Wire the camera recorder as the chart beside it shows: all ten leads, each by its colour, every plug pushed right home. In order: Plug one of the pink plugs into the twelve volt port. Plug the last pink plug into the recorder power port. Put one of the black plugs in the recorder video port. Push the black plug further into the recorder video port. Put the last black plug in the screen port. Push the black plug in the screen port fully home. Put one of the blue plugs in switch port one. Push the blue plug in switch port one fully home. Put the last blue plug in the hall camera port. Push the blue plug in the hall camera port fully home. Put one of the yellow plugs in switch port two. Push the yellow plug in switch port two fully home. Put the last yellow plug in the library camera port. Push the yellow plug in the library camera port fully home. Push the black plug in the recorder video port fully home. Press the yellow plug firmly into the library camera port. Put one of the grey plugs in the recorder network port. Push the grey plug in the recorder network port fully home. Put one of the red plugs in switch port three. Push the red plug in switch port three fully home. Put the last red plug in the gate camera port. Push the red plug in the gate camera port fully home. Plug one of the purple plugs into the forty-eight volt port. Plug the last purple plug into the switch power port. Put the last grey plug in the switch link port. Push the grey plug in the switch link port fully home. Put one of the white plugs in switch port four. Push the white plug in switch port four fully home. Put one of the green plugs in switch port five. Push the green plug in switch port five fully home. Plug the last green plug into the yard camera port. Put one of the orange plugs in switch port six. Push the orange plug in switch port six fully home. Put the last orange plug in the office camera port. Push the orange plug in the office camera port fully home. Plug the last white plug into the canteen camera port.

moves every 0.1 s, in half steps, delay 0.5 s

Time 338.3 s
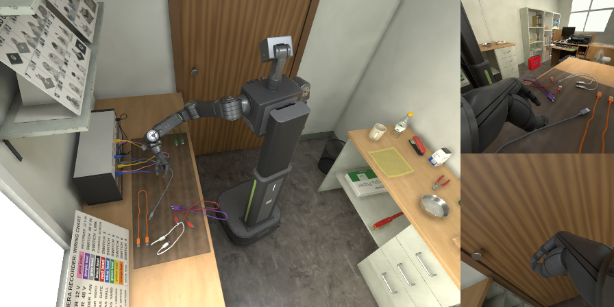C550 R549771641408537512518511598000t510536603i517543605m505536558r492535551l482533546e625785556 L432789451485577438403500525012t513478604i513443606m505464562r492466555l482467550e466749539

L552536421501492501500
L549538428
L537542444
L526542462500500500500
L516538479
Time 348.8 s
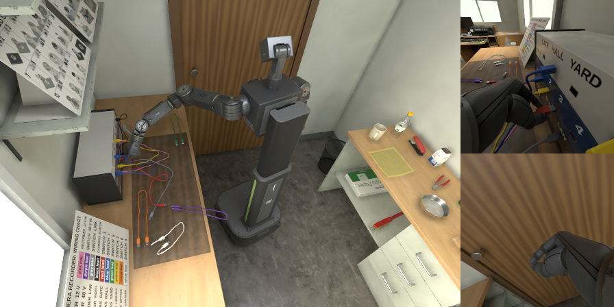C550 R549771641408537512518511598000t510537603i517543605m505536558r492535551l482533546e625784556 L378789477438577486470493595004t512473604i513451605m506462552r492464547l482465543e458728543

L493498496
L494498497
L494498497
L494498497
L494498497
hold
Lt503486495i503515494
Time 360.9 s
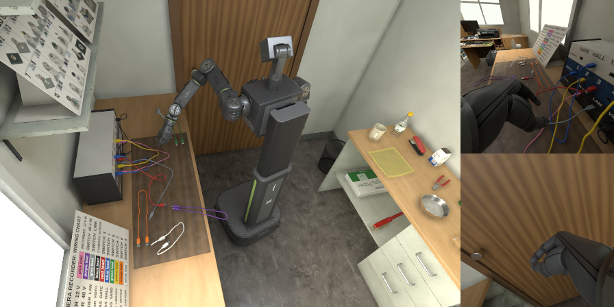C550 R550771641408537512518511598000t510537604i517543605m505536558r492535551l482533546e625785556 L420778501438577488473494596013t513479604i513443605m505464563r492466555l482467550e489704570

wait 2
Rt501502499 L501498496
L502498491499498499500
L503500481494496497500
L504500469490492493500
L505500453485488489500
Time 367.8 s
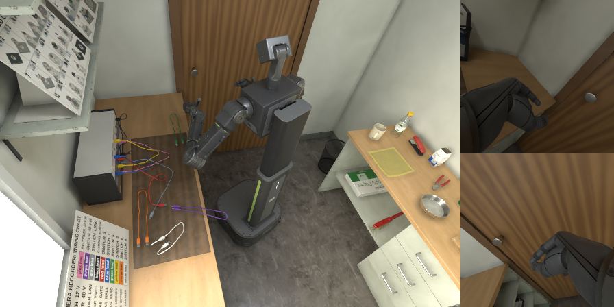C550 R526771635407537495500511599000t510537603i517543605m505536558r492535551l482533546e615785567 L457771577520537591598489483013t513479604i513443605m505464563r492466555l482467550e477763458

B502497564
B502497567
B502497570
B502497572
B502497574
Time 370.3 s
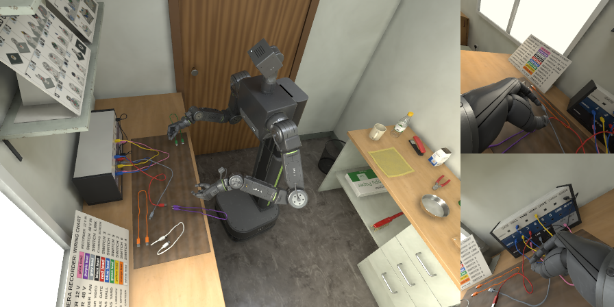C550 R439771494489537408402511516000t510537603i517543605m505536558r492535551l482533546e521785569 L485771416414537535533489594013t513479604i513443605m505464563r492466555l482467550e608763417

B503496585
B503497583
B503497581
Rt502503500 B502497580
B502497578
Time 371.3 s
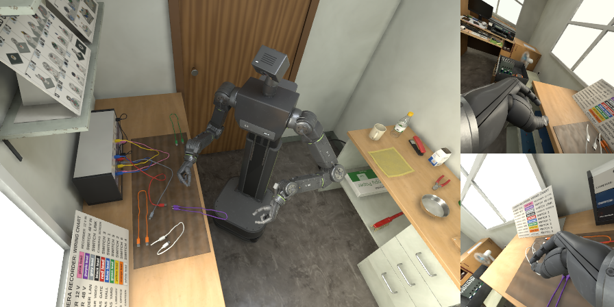C550 R472771425543537418410512458000t510537603i517543605m505536558r492535551l482533546e497785536 L554771387409537480474489596013t513479604i513443605m505464563r492466555l482467550e653763454

B502498562
B502498559
B501498555
B501498552
B501498548
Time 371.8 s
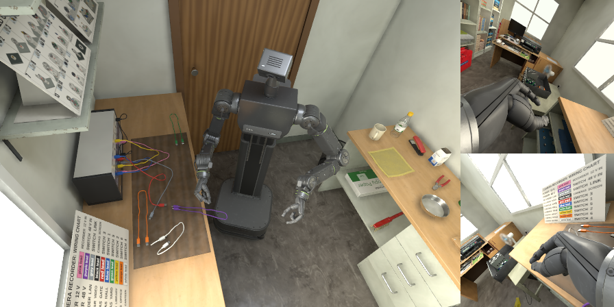C550 R498771404563537432424511436000t510537603i517543605m505536558r492535551l482533546e494785517 L587771388418537457450489586013t513479604i513443605m505464563r492466555l482467550e665763479

B501498544
B501498541
B501499537
B501499533
B501499529
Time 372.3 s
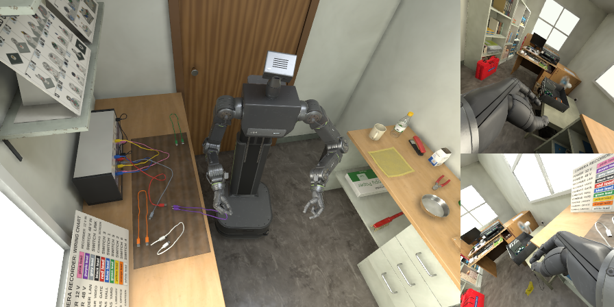C550 R523771392576537447439511421000t510537603i517543605m505536558r492535551l482533546e495785502 L613771396429537441433489573013t513479604i513443605m505464563r492466555l482467550e671763500

B501499526
B501499521
B500499517
Rt502502499 B500499513
B500500509
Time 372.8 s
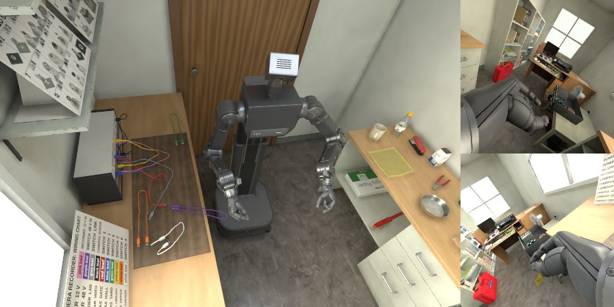C550 R542771387583537459452511413000t510537603i517543605m505536558r492535551l482533546e497785490 L631771404439537430422489562013t513479604i513443605m505464563r492466555l482467550e671763518

hold
Rt501502499
hold
hold
R483498507500504503500i500498499
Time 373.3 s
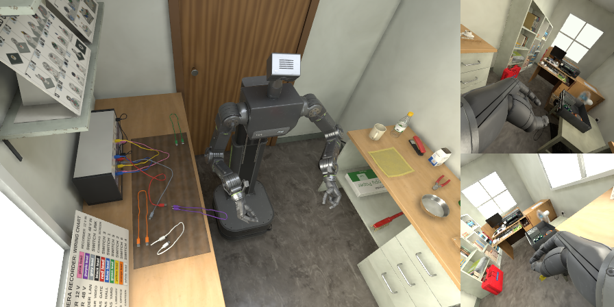C550 R551771385586537465458511410000t510537603i517543605m505536558r492535551l482533546e499785486 L638771409444537426418489557013t513479604i513443605m505464563r492466555l482467550e671763524

R467498513500508503500t501496501i500502501m500500501r500499501l501500501
R436500523502518507500t501488501i499510502m500500503r500499503e462490533
R412500532502524510500t501483501i498516501m500500504r500499504l500500502e453486549
R390498538502530513500t501487500r500499502l500500502e455482562
R378498543504534514500t501493500m500500502r500500502e468482574
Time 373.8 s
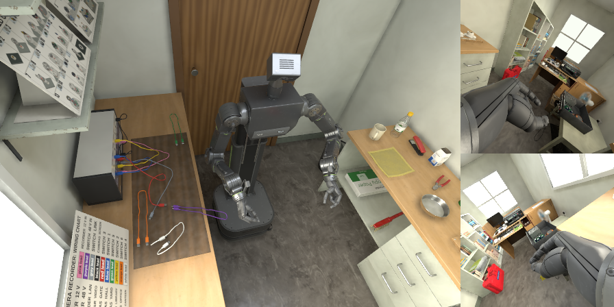C550 R551771385586537465458511410000t510537603i517543605m505536558r492535551l482533546e499785486 L639771409444537426418489556013t513479604i513443605m505464563r492466555l482467550e671763524

R369498547505536515500i498502499l500500501
R367498547507538517500t501500500l500500501
R365498545507538517500
R365500545508540515500
R365502543509538514500
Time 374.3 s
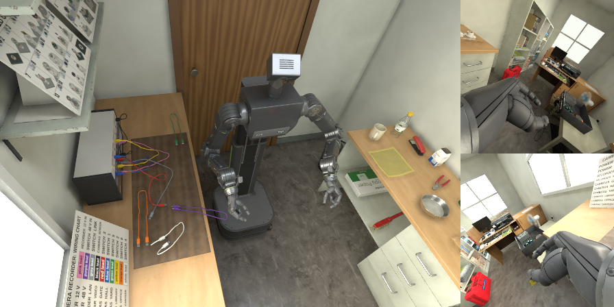C550 R533771391576544453444509418014t511521604i515558606m505536562r492533555l482533549e492782496 L638771409444537426418489556013t513479604i513443605m505464563r492466555l482467550e671763524

R386502534508532512500t501501501i499499500e490480544
R426502522506522508500e491488525
hold
hold
R496500502
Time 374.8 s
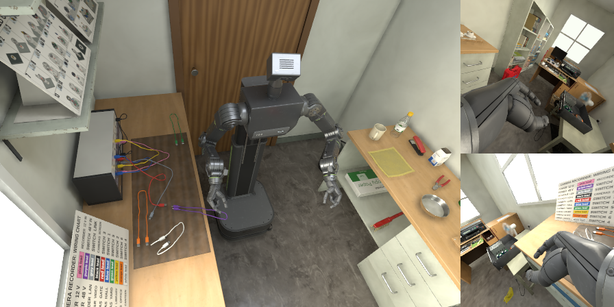C550 R509771398559553439426506433014t512520604i514558605m505536562r492534556l482533550e489779508 L638771409444537426418489556013t513479604i513443605m505464563r492466555l482467550e671763524

hold
hold
R485504505500496500500
R467510510500490503500
R439518517503482506500
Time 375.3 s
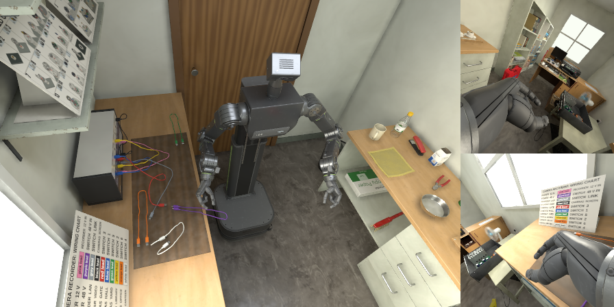C550 R497772401549557434418505443013t513521605i513557605m505536562r492534556l482533550e487776513 L638771409444537426418489556013t513479604i513443605m505464563r492466555l482467550e671763524

R412526526506474508500
R390532533505468510500
R376536536506464511500e372358544
R370536537506462511500e387356527
R367536537505464512500e413378510
R366534535505466512500e455436497
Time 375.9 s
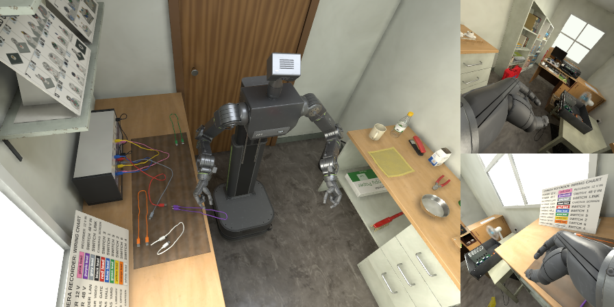C550 R493773403551558437420504440013t513521605i513557605m505536562r492534556l482533550e482773516 L639771409444537426418489556013t513479604i513443605m505464563r492466555l482467550e671763524

R366534535502466513500e495506488
R375534538502466513500e524560473
R385538541501464511500e525568460
R395544545502466510500
R401548548502468510500
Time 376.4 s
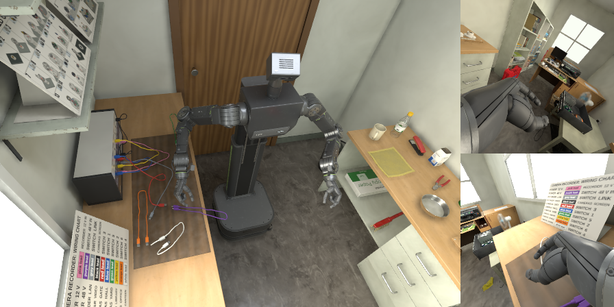C550 R470781410561565454438503422013t513521605i513557605m505536562r492534556l482533550e459747523 L638771409444537426418489556013t513479604i513443605m505464563r492466555l482467550e671763524

R405550549503472508500
R411552549503474508500e472492450
R424556542503480508500e473492449
R442558531502484507500e479496452
R464552522503490506500
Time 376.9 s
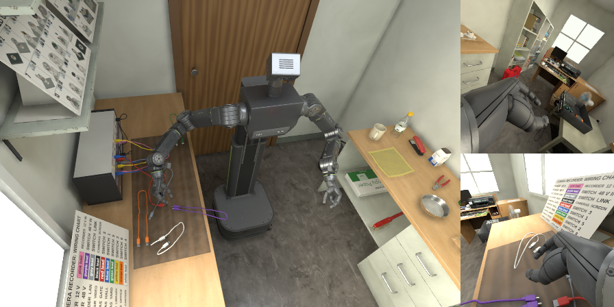C550 R444789418564571470457500410013t513521605i513557605m505536562r492534556l482533550e460753518 L638771409444537426418489556013t513479604i513443605m505464563r492466555l482467550e671763524

R482542511
R495524506
R500512503
hold
hold
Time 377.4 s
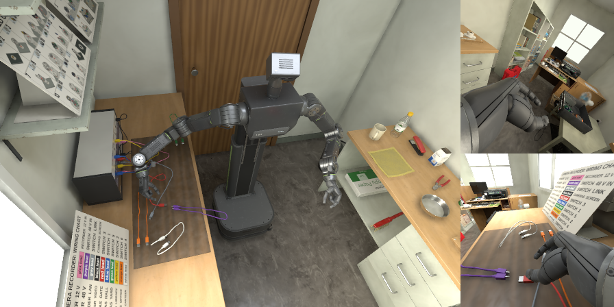C550 R426801427565574482474499404013t513521605i513557605m505536562r492534556l482533550e455753506 L638771409444537426418489556013t513479604i513443605m505464563r492466555l482467550e671763524

hold
hold
hold
hold
hold
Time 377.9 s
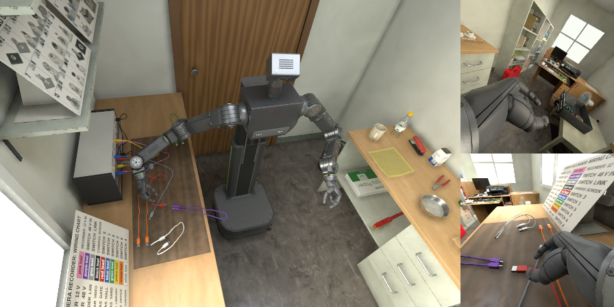C550 R425806428564575484475500403013t513521605i513557605m505536562r492534556l482533550e455754504 L638771409444537426418489556013t513479604i513443605m505464563r492466555l482467550e671763524

R503498500
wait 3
R507504498499496501500t500498500i500502500
R512510495499490504500
R522520488499482504500
R526528483499478507500
R527534482499478507500
R525536485499482507500
R522534490
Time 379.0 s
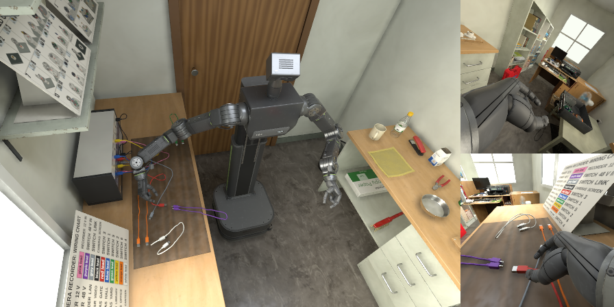C550 R425806428564576484476500403014t513521605i513558605m505536562r492534556l482533550e455754504 L638771409444537426418489556013t513479604i513443605m505464563r492466555l482467550e671763524

R517530496
R511524499
R507518501
hold
hold
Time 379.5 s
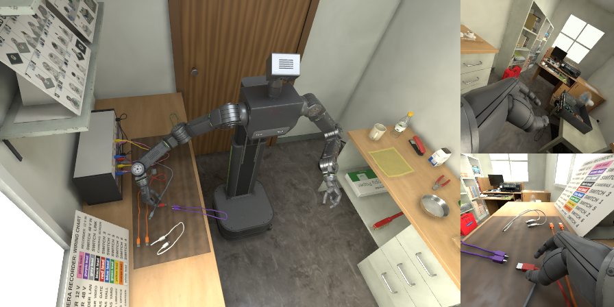C550 R430813425562578493490499401016t513520605i513559605m505536562r492534556l482533550e455757498 L638771409444537426418489556013t513479604i513443605m505464563r492466555l482467550e671763524

hold
Rt500504500i500497500
Rt500507500i500495500
Ri500495500
Rt500506500i500495500
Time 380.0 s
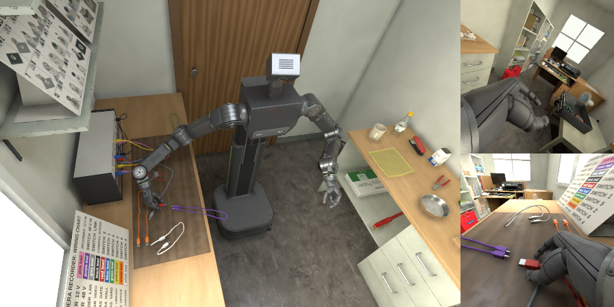C550 R432817425562578493490498400016t513520605i513559605m505536562r492534556l482533550e456758497 L638771409444537426418489556013t513479604i513443605m505464563r492466555l482467550e671763524

Rt500505500i500495500
Rt500505500i500495500
Rt500501500i500497500
Rt500506498i501495498r500500499
Rt501510496i502490496m500500498r500500497l500500498
Rt501513495i502488496m500500497
